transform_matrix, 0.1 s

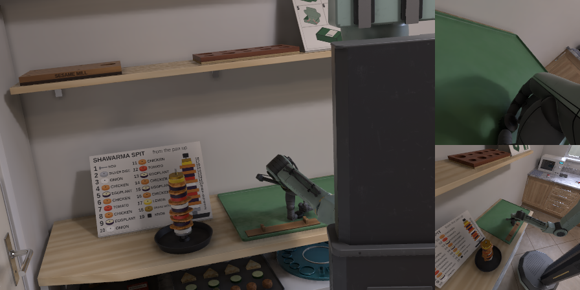R 506 169 884, 0 0 -100, 78 -63 0, 13, tips 22 33 129, 23 78 131, 8 53 89, -14 48 80. Base. Camera -1034 226 1617, 95 13 -28, 11 -99 -9
matrix: 0.627 0.779 0.000 0.506 0.779 -0.627 0.005 0.169 0.004 -0.003 -1.000 0.884; gripper: 0.013; thumb: 0.022 0.033 0.129; index: 0.023 0.078 0.131; middle: 0.008 0.053 0.089; ring: -0.014 0.048 0.080
base: 0.000 0.000 0.000

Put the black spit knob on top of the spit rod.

matrix: 0.627 0.779 0.000 0.505 0.779 -0.627 0.004 0.168 0.004 -0.003 -1.000 0.891; gripper: 0.000; thumb: 0.023 0.038 0.126; index: 0.024 0.072 0.128; middle: 0.008 0.053 0.085; ring: -0.014 0.048 0.077
